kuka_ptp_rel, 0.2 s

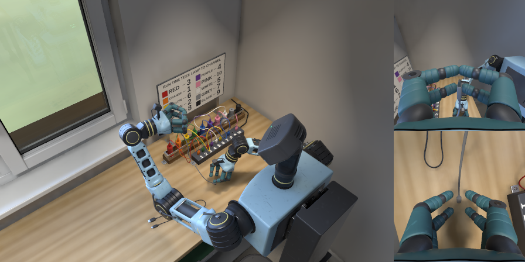R joints 26 34 -44 123 50 -85 70, 407 -48 62, 19 42 -89, 97 -22 11, 20, tips 19 -18 131, 19 18 131, -19 19 131, -19 -19 131. L joints 60 6 5 93 106 -100 64, 440 76 509, -21 -98 0, -98 21 0, 0, tips 19 6 108, 19 -7 108, -19 -10 110, -19 11 109. Torso joints 676. Base. Camera -267 610 1294, 55 -45 -70, -64 -77 -2

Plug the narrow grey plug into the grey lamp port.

R: PTP_REL {A1 1.66, A2 -3.69, A3 -3.38, A4 -3.21, A5 -3.87, A6 -1.18, A7 1.57}
R: GRIP(20.1)
L: PTP_REL {A1 0.00, A2 -0.02, A3 -0.03, A4 0.07, A5 -0.02, A6 0.03, A7 0.05}
L: GRIP(0.2)
